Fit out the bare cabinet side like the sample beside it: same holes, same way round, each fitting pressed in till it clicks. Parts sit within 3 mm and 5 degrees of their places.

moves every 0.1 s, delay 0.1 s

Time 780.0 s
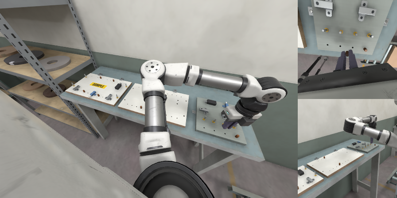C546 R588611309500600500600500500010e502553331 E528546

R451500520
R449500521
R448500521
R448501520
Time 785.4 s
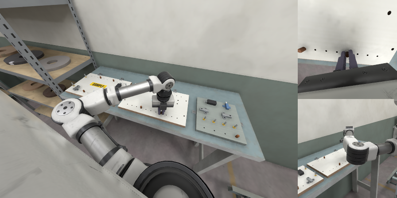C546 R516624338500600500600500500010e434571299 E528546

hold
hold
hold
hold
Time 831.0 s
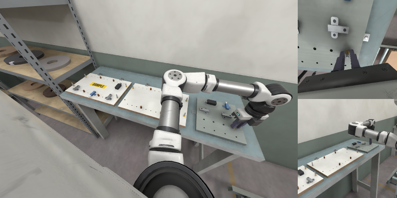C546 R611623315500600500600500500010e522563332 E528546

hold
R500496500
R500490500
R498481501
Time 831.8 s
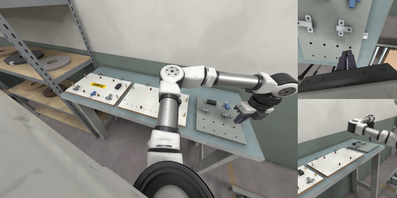C546 R607611317500600500600500500006e519558331 E528546

R454497515
R448499517
R446500518
R446500519
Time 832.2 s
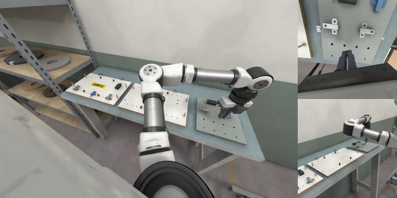C546 R587610323500600500600500500006e500557332 E528546

R446501518
R445501518
R445500518
R445500519
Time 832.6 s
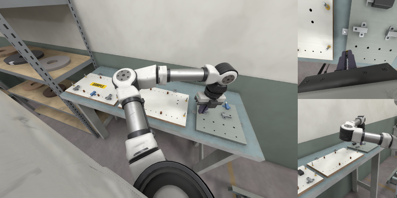C546 R564610331501600500600499500006e477559328 E528546

R446500519
R446500518
R446500518
R446500518
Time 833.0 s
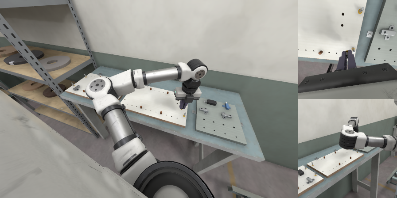C546 R541610339500600500600500500006e456562318 E528546

R446500518
R445500518
R445500519e472493468
R446500519e475489468
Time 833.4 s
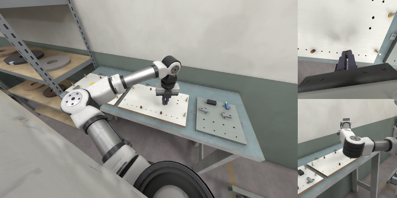C546 R518610347500600500600500500006e441566306 E528546

R446499518
R446500518
R445501518
R445500518
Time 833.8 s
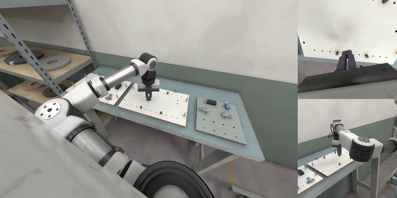C546 R495610355500600500600500500006e431565294 E528546

R446500518
R447500518
R450500517
R457502514
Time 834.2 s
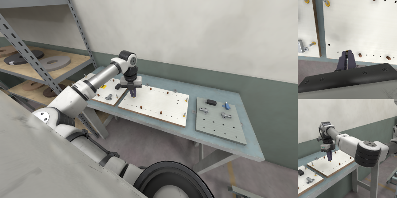C546 R469610363500600499600500500006e426567286 E528546

R466507512
R475511509
R485515505
R492515502
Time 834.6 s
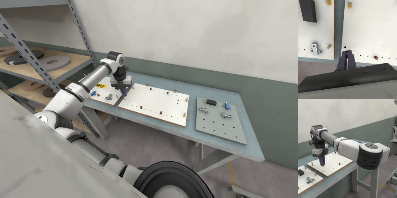C546 R459614367500600499600500500006e425568284 E528546

R498513501
R500509501
R501505500
R500502500
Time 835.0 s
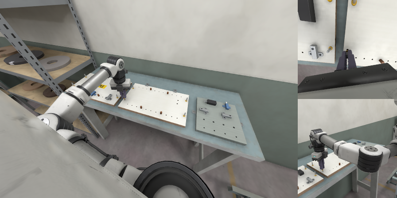C546 R457618368500600500600500500006e425571284 E528546

hold
hold
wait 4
R501502500
R501504499
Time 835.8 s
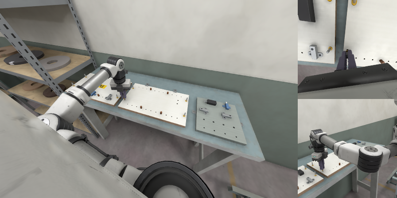C546 R457619368500600500600500500006e425571284 E528546

R500506499
R500506500
R500505500
R500505500
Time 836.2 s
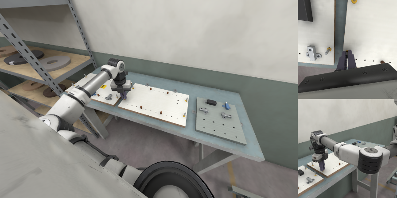C546 R458621368500600500600500500006e425572284 E528546

hold
hold
hold
R500505500
R500510500
